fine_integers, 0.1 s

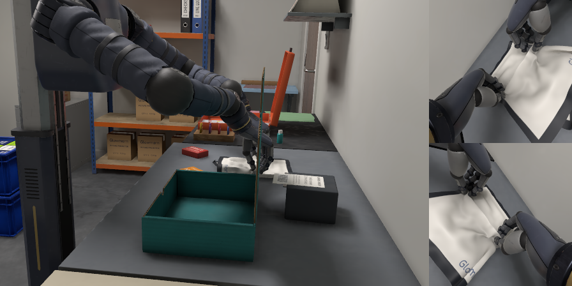R 527 5 25, 0 0 -100, 90 43 0, 0, tips 19 42 122, 20 58 124, 8 53 126, -13 50 122, -28 52 109. L 521 158 25, 0 0 -100, -91 42 0, 0, tips 15 -48 123, 21 -60 127, 3 -57 125, -12 -52 122, -27 -54 109. Base. Camera 522 -1161 386, -10 97 -24, 99 11 3
52663,532,2513,-16725,-26574,29,0,1871,4227,12153,2019,5777,12412,824,5281,12624,-1279,5033,12158,-2788,5225,10928,52078,15775,2503,16977,-26424,39,0,1518,-4752,12311,2080,-6001,12661,287,-5724,12498,-1237,-5172,12184,-2713,-5381,10947,0,0,0

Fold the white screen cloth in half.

52676,537,3897,-16723,-26573,44,0,2010,7285,10400,1974,3976,11604,543,3870,11917,-1279,4933,12158,-2788,5126,10928,51991,15792,3986,16994,-26422,0,0,2121,-8300,10042,1978,-3267,11448,420,-4691,12009,-1237,-5072,12184,-2713,-5281,10947,3,0,1
